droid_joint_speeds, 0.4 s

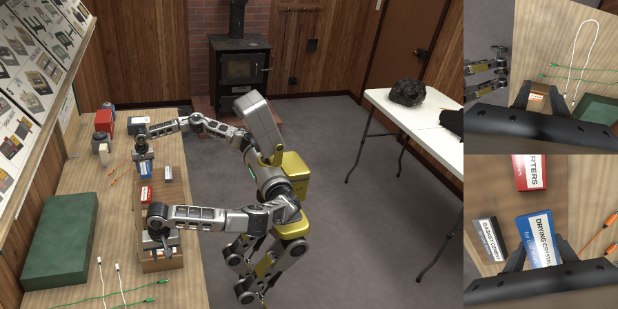R joints 101 45 -117 51 -71 80 -89, 555 -430 70, 0 0 -100, 100 2 0, 55. L joints 128 38 -125 59 -56 96 -80, 529 327 272, 0 -9 -100, 100 -6 0, 36. Torso joints 359. Base. Camera 541 1101 1214, -24 -78 -57, -96 27 3

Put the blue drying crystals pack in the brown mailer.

[0.36, 0.06, -0.06, 0.56, -0.02, 0.13, -0.19, 0.59, 0.00, 0.00, 0.00, 0.00, 0.00, 0.00, 0.00, 0.67, 0.000, 0.000, 0.000, 0.000]
